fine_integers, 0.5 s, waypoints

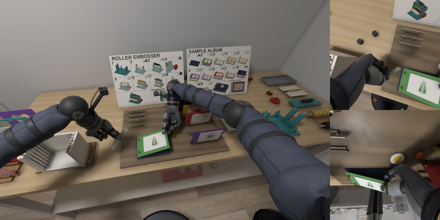R 478 -73 59, -84 51 -17, -1 -34 -94, 0, tips 15 39 124, 24 53 125, 7 54 125, -10 43 56, -22 42 51. L 470 131 96, -25 -58 -78, -63 -51 58, 0, tips 15 -42 124, 24 -54 125, 7 -54 125, -10 -43 56, -22 -41 51. Base. Head -10 46. Camera 130 -14 574, 69 -12 -72, -17 -98 0
47775,-7295,5936,-17253,-6591,9574,0,1468,3887,12413,2406,5307,12516,657,5437,12521,-986,4294,5624,-2172,4166,5134,47030,13054,9592,22707,-9557,-76,0,1516,-4179,12401,2361,-5355,12506,669,-5408,12483,-1041,-4279,5589,-2199,-4126,5110,0,0,0,-1754,7987

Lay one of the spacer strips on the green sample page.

47403,-8679,5827,-17127,-8589,9883,1378,1464,3170,12426,2404,6212,12524,670,6253,12536,-986,4194,5824,-2122,4121,5165,47026,13044,9597,22706,-9559,-77,0,1703,-5677,11801,2185,-4589,12192,584,-4704,12129,-1016,-4222,5595,-2141,-4084,5148,-1,0,0,-1757,7987
